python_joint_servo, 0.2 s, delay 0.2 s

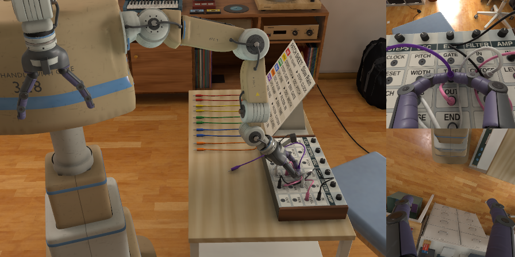R joints 142 -12 -95 79 -83 52 92, 284 10 1239, 0 0 -100, 0 100 0, 126, tips 0 -74 146, 0 74 147. L joints 34 80 -101 89 -13 -54 -104, 191 712 806, 17 70 -69, 97 -25 -1, 5, tips 0 11 130, 0 -10 131. Torso joints 580. Base. Camera 1145 78 1732, -79 22 -57, 28 96 -2
right.servo_j([2.475, -0.211, -1.659, 1.381, -1.456, 0.913, 1.607])
right.gripper.move(0.126)
right.move_thumb(0.000, -0.074, 0.146)
right.move_index(0.000, 0.074, 0.147)
left.servo_j([0.591, 1.388, -1.761, 1.558, -0.233, -0.935, -1.822])
left.gripper.move(0.005)
left.move_thumb(0.000, 0.011, 0.130)
left.move_index(0.000, -0.010, 0.131)
torso.move(0.580)
base.move(0.000, 0.000, 0.000)

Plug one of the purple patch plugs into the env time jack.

right.servo_j([2.476, -0.219, -1.663, 1.373, -1.455, 0.916, 1.605])
left.servo_j([0.636, 1.350, -1.840, 1.504, -0.217, -0.907, -1.800])
left.gripper.move(0.000)
left.move_thumb(0.000, -0.008, 0.116)
left.move_index(0.000, 0.018, 0.107)
